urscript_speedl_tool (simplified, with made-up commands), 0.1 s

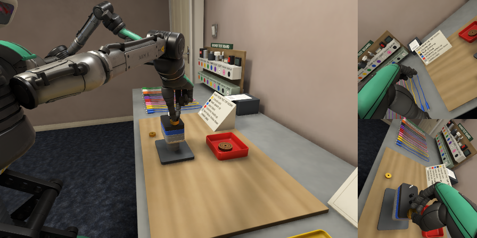R -21 210 531, 2 100 -1, 17 1 98, 5, tips 13 37 123, 24 58 126, 6 58 125, -10 40 66, -22 39 59. L -172 97 845, 0 100 0, -98 0 -22, 96, tips 15 12 123, 21 -106 124, 4 -106 125, -12 -107 122, -28 -104 102. Camera 1165, -1 39 92, 100 3 0

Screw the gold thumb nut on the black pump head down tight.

right: speedl(in_tool([0.006, 0.004, 0.002, 0.02, 0.03, 1.71]), a=5)
right: rq_move(233)
right: set_thumb([0.000, 0.000, 0.000])
right: set_index([0.000, 0.000, 0.000])
right: set_middle([0.000, 0.000, 0.000])
right: set_ring([0.000, 0.000, 0.000])
right: set_little([0.000, 0.000, 0.000])
left: speedl(in_tool([0.001, 0.000, 0.000, 0.00, 0.00, 0.00]), a=5)
left: rq_move(0)
left: set_thumb([0.000, 0.000, 0.000])
left: set_index([0.000, 0.000, 0.000])
left: set_middle([0.000, 0.000, 0.000])
left: set_ring([0.000, 0.000, 0.000])
left: set_little([0.000, 0.000, 0.000])
